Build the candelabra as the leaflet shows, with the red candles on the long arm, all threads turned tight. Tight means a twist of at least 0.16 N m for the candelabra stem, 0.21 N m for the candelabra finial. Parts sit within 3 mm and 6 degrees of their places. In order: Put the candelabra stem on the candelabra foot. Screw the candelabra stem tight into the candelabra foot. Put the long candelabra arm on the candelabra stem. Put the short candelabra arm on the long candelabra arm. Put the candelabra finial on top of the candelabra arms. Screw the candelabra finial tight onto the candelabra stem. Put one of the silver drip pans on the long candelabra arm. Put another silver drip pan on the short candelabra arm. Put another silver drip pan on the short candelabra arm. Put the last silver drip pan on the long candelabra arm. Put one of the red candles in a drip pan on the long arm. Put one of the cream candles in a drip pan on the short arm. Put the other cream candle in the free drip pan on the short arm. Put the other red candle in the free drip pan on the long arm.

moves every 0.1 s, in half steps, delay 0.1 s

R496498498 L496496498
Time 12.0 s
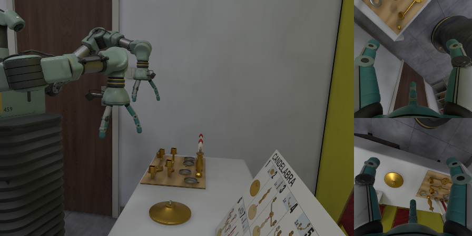C510 R448553477500600500534500594142t500418647i571541647m429541647e399505428 L458535583500600500466500406142t500582647i571459647m429459647e395461614

B502499501
B508497504
R498498498 L498498498 B517494508
B526491513
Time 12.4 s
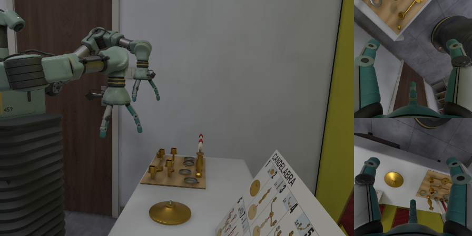C510 R449553477500600500533500594142t500418647i571541647m429541647e400505427 L458535583500600500466500406142t500582647i571459647m429459647e396461613

B535488517
B542486520
B547485523
B551483525
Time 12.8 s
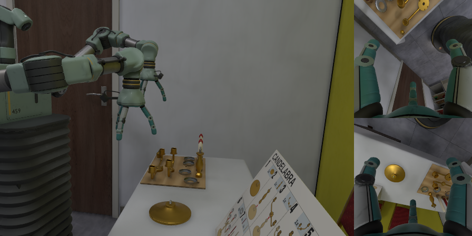C510 R467553473500600500528500596142t500418647i571541647m429541647e421506421 L470535579500600500472500404142t500582647i571459647m429459647e405461605

B554482526
L496496500 B556482527
B556482527
B555482527
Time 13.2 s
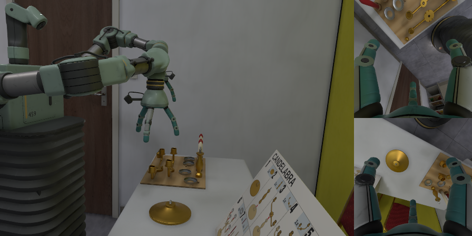C510 R488553470500600500520500598142t500418647i571541647m429541647e446505414 L483535576500600500479500402142t500582647i571459647m429459647e416461598

B551483525
B547485523
B541486520
B534488516
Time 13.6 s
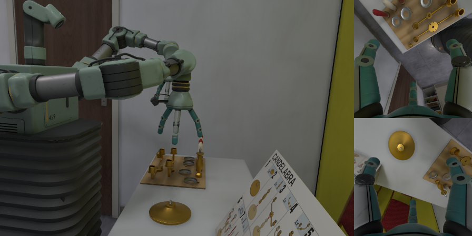C510 R507553469500600500514500599142t500418647i571541647m429541647e469505410 L495535574500600500486500401142t500582647i571459647m429459647e427461591

B525491512
B517494508
B508497504
hold
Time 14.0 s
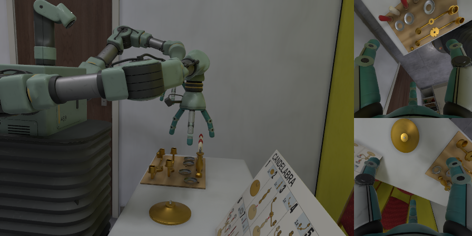C510 R515553468500600500511500599142t500418647i571541647m429541647e478505409 L500535574500600500488500401142t500582647i571459647m429459647e431461589

hold
hold
hold
hold
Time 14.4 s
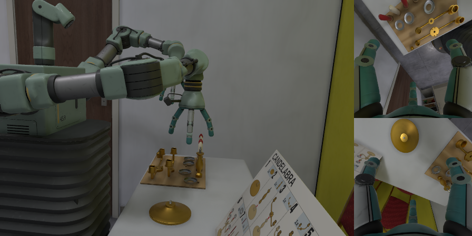C510 R514553469500600500511500599142t500418647i571541647m429541647e478505409 L499535574500600500488500401142t500582647i571459647m429459647e431461589

hold
hold
hold
hold
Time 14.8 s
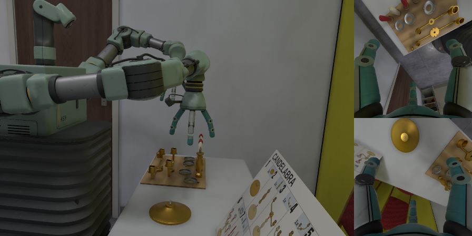C510 R514553468500600500511500599142t500418647i571541647m429541647e478505409 L499535574500600500488500401142t500582647i571459647m429459647e431461589

R498490498e500494504 L498490498e510494498
R498476498e500480504 L498474498e510480498
R498456498e500460506 L498454498e508462496
R496442498e500448506 L498440498e506450496
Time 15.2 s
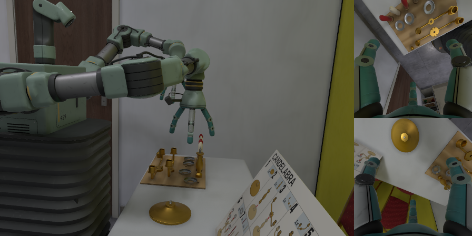C510 R514551468500600500511500599142t500418647i571541647m429541647e478504409 L499533574500600500488500401142t500582647i571459647m429459647e431460589

R496436498e500442506 L496436498e508444496
R496442498e500446504 L496442498e510446498
R498456498e502458504 L498456496e510454500
L498476498
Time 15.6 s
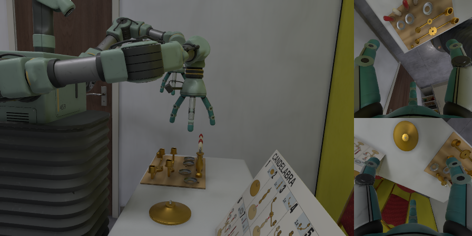C510 R514541468500600500511500599142t500418647i571541647m429541647e478495409 L499523574500600500488500401142t500582647i571459647m429459647e431451588

hold
hold
hold
hold
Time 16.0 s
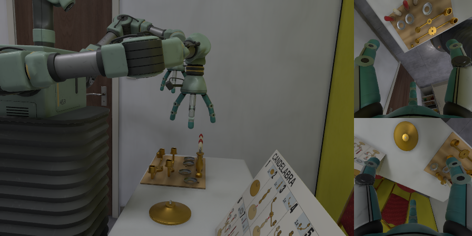C510 R515540468500600500511500599142t500418647i571541647m429541647e478492409 L500522574500600500488500401142t500582647i571459647m429459647e431447589

hold
R481496475 L474510505t500497500i498501500m502501500
R464498449 L453526514t500489500i490506500m510506500
R444498418 L423544523t500488500i490506500m510506500
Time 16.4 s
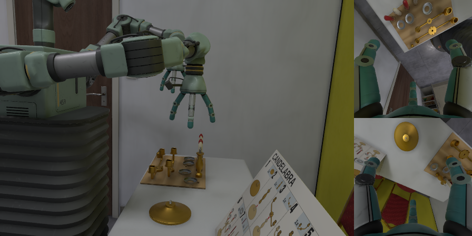C510 R514540467500600500511500599142t500418647i571541647m429541647e478492408 L498523574500600500488500401142t500580647i570460647m430460647e431447589

R430496401 L405554530t500490500i490505500m510505500
R421496389 L391562535t500493500i491505500m509505500
R417496385 L385568537t500495500i490506500m510506500
R417498383 L385570537t500495500i491506500m509506500
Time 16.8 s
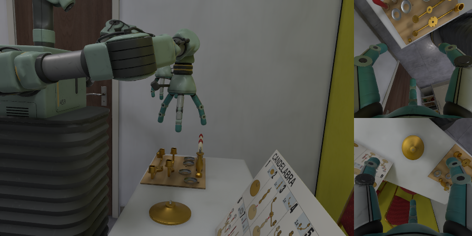C510 R503540451501600500511500599142t500418647i571541647m429541647e474494391 L483532580501600500488500401115t500566647i556467647m444467647e419452597

R419498383 L385572537t500494500i491506500m509506500
R419498383 L386572539t500493500i490506500m510506500
R419498383 L384572539t500492500i490505500m510505500
R417498383 L382570539502498502500t500492500i490506500m510505500
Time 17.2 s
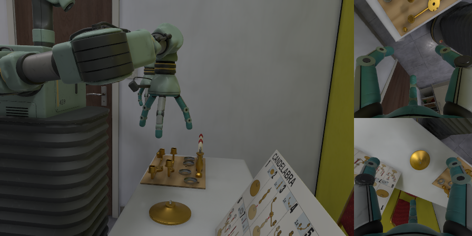C510 R489540430501600500511500599142t500418647i571541647m429541647e462495366 L462546587501600499488500401088t500558647i543475647m457475647e399460605

R419498383 L382570539t500491500i490506500m510506500
R419498383 L384572539t500492500i490506500m510506500
R419498383 L384572539t500491500i495503500m505503500
R419498383 L385574537t500488500i495503500m505503500
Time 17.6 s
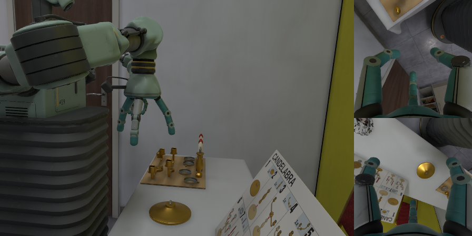C510 R476540411501600500511500599142t500418647i571541647m429541647e446496349 L444558593500600500489500401065t500547647i532482647m468481647e385460604

R419498385 L395572528t500488500
R423498391 L446560496500498500500t500497499i494503498m506503498
R430498403 L508542462t500488497i483509494m517510494
R447498424 L567520433t500496499i496502499m504502499
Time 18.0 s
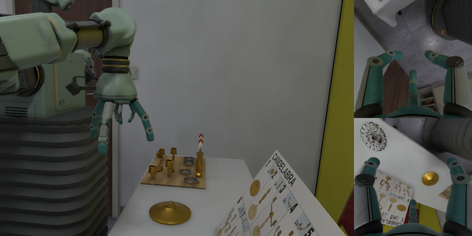C510 R463540392501600500511500599142t500418647i571541647m429541647e425498336 L433569594501600500490500401046t500536646i525486645m475486645e381463605

R464498447 L599504422t500489498i491505497m509505497
R479498467 L611492419t500503501i509495503m491495503
R485498479 L613488419
R485498483 L609486421e610608535
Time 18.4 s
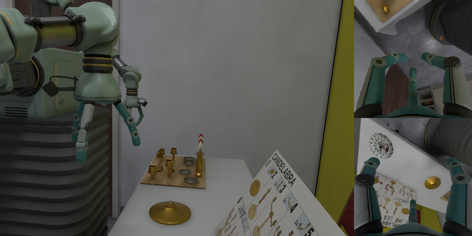C510 R459540385500600500511500599142t500418647i571541647m429541647e416498332 L450569582500600500490500401045t500532646i525485646m475485646e398473612

R485498485 L605486423e606656536
L593488432
L582490442
L568490451500498500500e594700488
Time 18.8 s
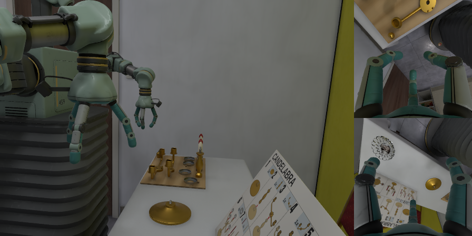C510 R457540383500600500511500599142t500418647i571541647m429541647e414499331 L465568571500600500489500401051t500534646i529483647m471483647e410491616

L568492451e601682468
L578488441500498500500
L591488430
R498498498 L603486422e639538432
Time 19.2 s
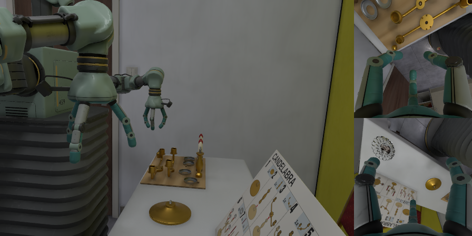C510 R457540383500600500511500599142t500418647i571541647m429541647e413499331 L477567563500600500490500400051t500534646i529483647m471483647e426521613

L609484417e635502430
L613484419502498500500e627478429
L613482419e619466425
L613484421e609458423
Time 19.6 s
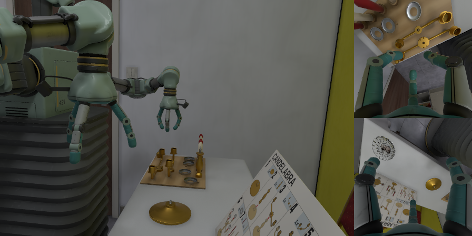C510 R457540383500600500511500599142t500418647i571541647m429541647e413498331 L498564549499600500491500400051t500534646i529483647m471483647e453524599

L613484421e602462416
L613484421e596470408
L609486421e588472404
L599494430e574474411
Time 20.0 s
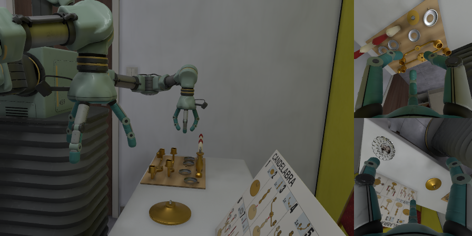C510 R457540383500600500511500599142t500418647i571541647m429541647e413498331 L515563537499600500491500400051t500534646i529483647m471483647e466519589

L584506440e561490417
L560528457e539510438
L537550472e522530457
L517558487e509536476
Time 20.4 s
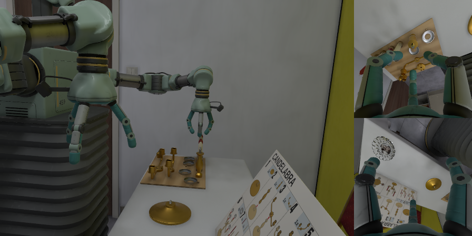C510 R457540383500600500511500599142t500418647i571541647m429541647e413499331 L529566527499600500491500400051t500534646i529483647m471483647e477518574

L506552496e499538488
L500530500e500526492
L498514502e500514496
Le500504498
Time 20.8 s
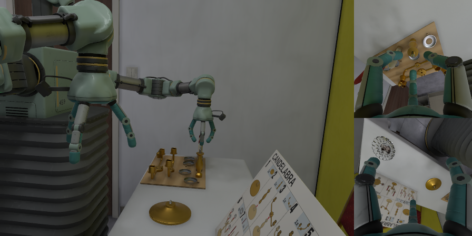C510 R457540383500600500511500599142t500418647i571541647m429541647e413498331 L530573527500600500491500400051t500534646i529483647m471483647e477522573

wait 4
R496496502 L496496502
hold
hold
L496496500
hold
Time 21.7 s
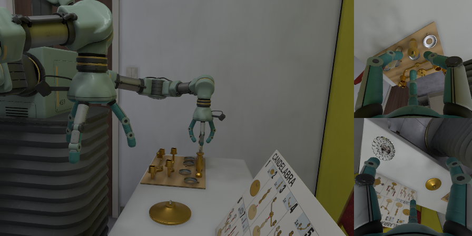C510 R457540383500600500511500599142t500418647i571541647m429541647e413498331 L530573527500600500491500400051t500534646i529483647m471483647e477522573

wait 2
L496518502
L496540504
L494564504
L496576504
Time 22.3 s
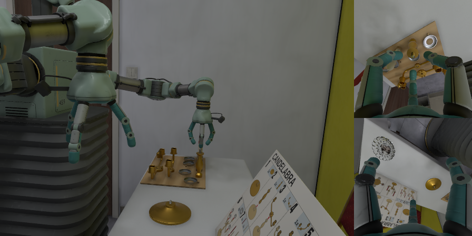C510 R457540383500600500511500599142t500418647i571541647m429541647e413498331 L530578527500600500491500400051t500534646i529483647m471483647e476525573

L496584502
L498586502
L498578500
L498566500
